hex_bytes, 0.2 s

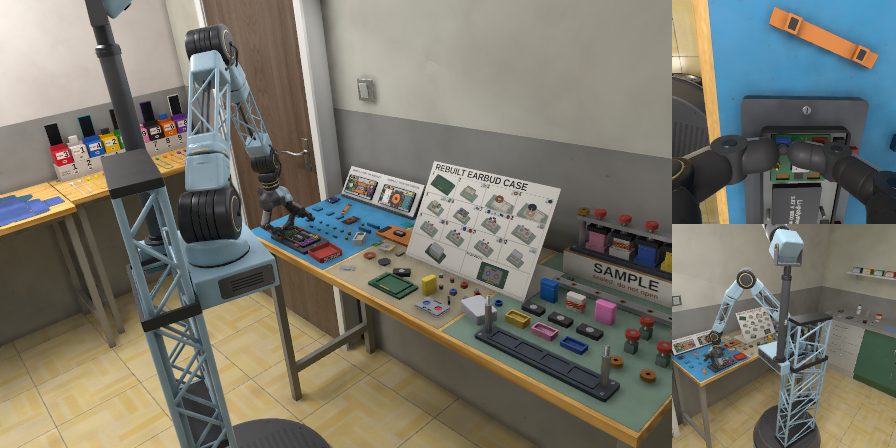R -297 821 1838, 6 100 6, 78 -8 62, 6, tips 0 -16 158, 30 114 166, 0 13 161, -30 116 164. Camera 851, -5 41 91, 99 12 0

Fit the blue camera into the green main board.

7F380181A800800800FD0800800800800800800800800800800800800
